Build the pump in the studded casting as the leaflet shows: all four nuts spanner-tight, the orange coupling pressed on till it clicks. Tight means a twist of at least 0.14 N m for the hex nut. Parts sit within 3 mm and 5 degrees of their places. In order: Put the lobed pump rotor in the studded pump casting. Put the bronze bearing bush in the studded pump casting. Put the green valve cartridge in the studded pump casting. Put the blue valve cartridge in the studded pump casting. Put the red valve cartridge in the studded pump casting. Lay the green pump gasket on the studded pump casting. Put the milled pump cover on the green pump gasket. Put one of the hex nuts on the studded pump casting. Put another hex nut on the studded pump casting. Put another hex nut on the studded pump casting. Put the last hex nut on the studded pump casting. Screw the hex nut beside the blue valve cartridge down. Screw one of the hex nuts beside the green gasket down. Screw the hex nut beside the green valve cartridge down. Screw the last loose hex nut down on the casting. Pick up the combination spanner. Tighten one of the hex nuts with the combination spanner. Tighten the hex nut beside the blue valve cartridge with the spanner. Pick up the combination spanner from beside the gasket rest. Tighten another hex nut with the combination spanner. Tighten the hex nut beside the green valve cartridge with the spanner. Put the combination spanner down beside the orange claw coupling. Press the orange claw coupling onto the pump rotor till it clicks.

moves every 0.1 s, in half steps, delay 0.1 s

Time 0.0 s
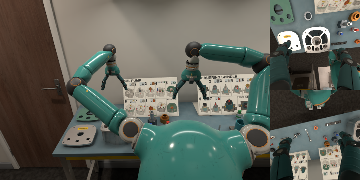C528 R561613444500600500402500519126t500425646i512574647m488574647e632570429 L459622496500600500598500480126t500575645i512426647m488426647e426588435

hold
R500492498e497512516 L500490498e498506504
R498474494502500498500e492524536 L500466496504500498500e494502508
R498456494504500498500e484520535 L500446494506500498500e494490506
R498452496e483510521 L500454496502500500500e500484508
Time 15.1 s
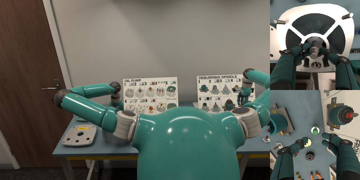C528 R675677513500600500518500598037t500472645i512527647m488527647e667609440 L460673483496600503599504483027t500524645i512478647m488480646e411601431

Lt500512501m500489500
Lt500512501m500491501
Lt500513501m500495500
Lt500514501m500496500
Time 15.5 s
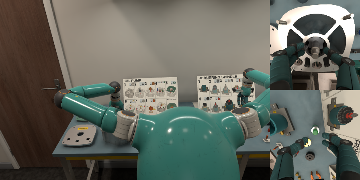C528 R675676513500600500518500598037t500472645i512527647m488527647e667609440 L460672484496600503599505484051t500531645i512463647m488463646e410600430

Lt500515501m500499500
Lt500516501m500502500
Lt500517501
Lt500518501
L508502496t500519501
Lt500520501
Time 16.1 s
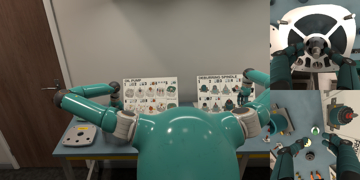C528 R675676513500600500518500598037t500472645i512527647m488527647e667609440 L459672484496600503599505484054t500534644i512462646m488461647e410600430

L510500497t500521501
L510496497t500522501
L510472497t500522500e502486498
L514446497t500522500e504480498
L524428507500502500500t500494500e509480511
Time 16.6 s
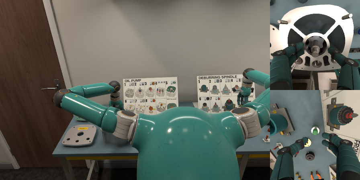C528 R675677513500600500518500598037t500472645i512527647m488527647e667609440 L460670483496600503599504483071t500550646i512462646m488462647e411599430

L541430517t500486500
L566456528498506500500t500485500
L588490535498508500500
L598508538498510498500
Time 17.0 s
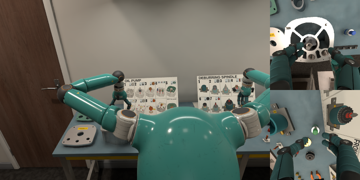C528 R675676513500600500518500598037t500472645i512527647m488527647e667609439 L469657487496600502598504481064t500543646i512462646m488462647e415597437

L598514538498510498500
L594518536500508498500t500499500e568514576
L596518536500508498500e572512570
L596518536500508498500e576514565
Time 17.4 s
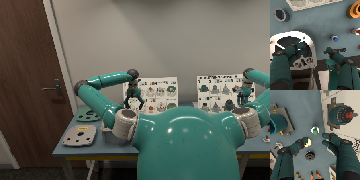C528 R675676513500600500518500598037t500472645i512527647m488527647e667609440 L490659495497600501597503474060t500540645i512462646m488462647e428601456

L596518538500508498500
L594516538500510498500
L596518536500510498500
L596518536500508498500
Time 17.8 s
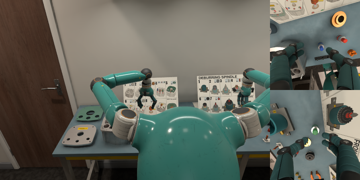C528 R675676513500600500518500598037t500472645i512527647m488527647e667609440 L511663503498600501595502468060t500539645i512462646m488462647e446604469

L596520538500508498500
L592526536500510498500
L586532533500510498500
L565544526
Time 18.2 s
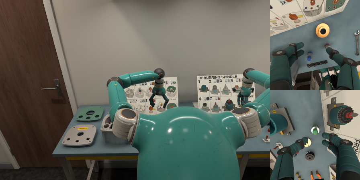C528 R675676513500600500518500598037t500472645i512527647m488527647e667609440 L532668511499600500592501461060t500539645i512462646m488462647e467608477

L539552514502504498500
L516550507
L504540502
L500524500
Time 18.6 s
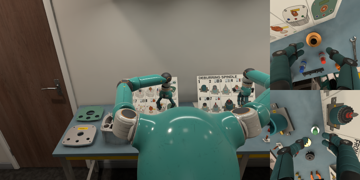C528 R675677513500600500518500598037t500472645i512527647m488527647e667609440 L542678515500600500591500458060t500539645i512462646m488462647e478614479

L500512500
L498506500
hold
hold
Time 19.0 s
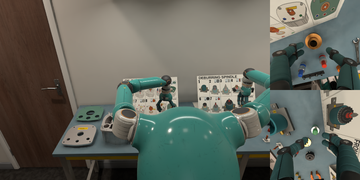C528 R675676513500600500518500598037t500472645i512527647m488527647e667609439 L542682515500600500591500458060t500539645i512462646m488462647e478616479

L500500500
L500504500
L498522502
L496542504
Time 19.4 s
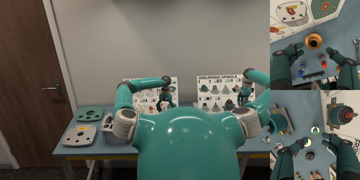C528 R675676513500600500518500598037t500472645i512527647m488527647e667609439 L542682515500600500591500458060t500539645i512462646m488462647e478617479

L496552504
L498550502
L500530500500500500500
hold
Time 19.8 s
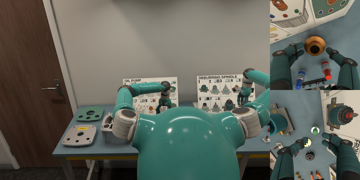C528 R675677513500600500518500598037t500472645i512527647m488527647e667609440 L541693516500600500591500458060t500539645i512462646m488462647e478622479

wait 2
Lt500496500i500504500m500504500
Lt500495500i500505500m500505500
L500500500t500495500m500505500
Lt500495500i500505500m500505500
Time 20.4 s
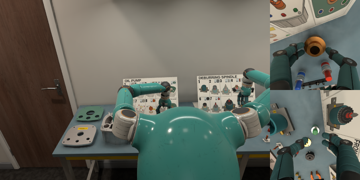C528 R675676513500600500518500598037t500472645i512527647m488527647e667609440 L541693516500600500591500458055t500537645i512465647m488464647e478623479

Lt500495500i500505500m500505500
Lt500495500i500505500m500505500
Lt500495500i500505500m500505500
Lt500495500i500505500m500505500
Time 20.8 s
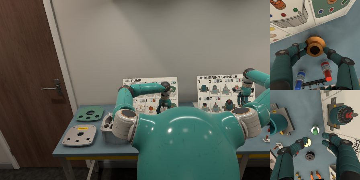C528 R675676513500600500518500598037t500472645i512527647m488527647e667609440 L541693516500600500591500458044t500531646i512470647m488470647e478623479

Lt500495500i500505500m500505500
Lt500495500i500505500m500505500
Lt500500499i500505500m500505500
Lt500501500i500500499m500505500
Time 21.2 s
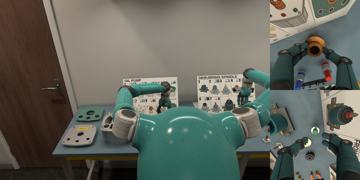C528 R675676513500600500518500598037t500472645i512527647m488527647e667609440 L542693516500600500591500458034t500527646i512475647m488475647e478623479

Lt500488497i500508498m500508498
Lt500475491i500516494m500515494
Lt500471488i500520493m500519493
L500492500t500477492i500517495m500515495
L500480502t500478492m500516495
